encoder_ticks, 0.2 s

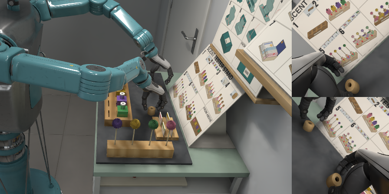R joints 97 19 -101 83 55 -60 67, 615 -49 43, 0 0 -100, 99 17 0, 40, tips 15 19 124, 24 74 125, 7 74 125. L joints 113 19 -125 72 77 -44 65, 675 140 69, 0 0 -100, -100 0 0, 51, tips 15 -14 124, 24 -80 125, 7 -80 125. Torso joints 271. Base. Camera 375 -1062 715, 17 84 -52, 98 -12 13
3155,2269,898,2997,2676,1368,2812,40,15,19,124,24,74,125,7,74,125,3334,2264,626,2867,2925,1543,2790,51,15,-14,124,24,-80,125,7,-80,125,271,0,0,2048

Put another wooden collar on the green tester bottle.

3143,2268,896,2992,2664,1376,2816,32,15,24,124,24,70,125,7,69,125,3334,2264,626,2867,2925,1543,2790,51,15,-14,124,24,-80,125,6,-80,125,271,0,0,2048
